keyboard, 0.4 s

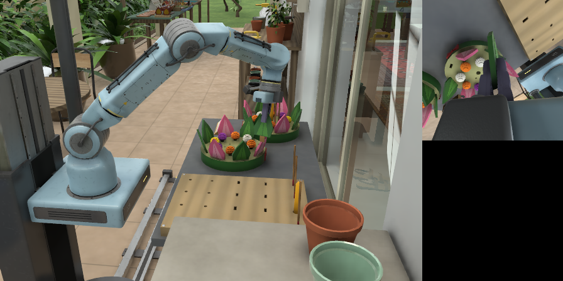R 174 460 1229, -14 96 -24, -51 -27 -82, 6. Base. Camera 629, 0 40 92, 100 1 0

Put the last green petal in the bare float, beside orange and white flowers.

> d17 r15 w104 e33 l1 z2
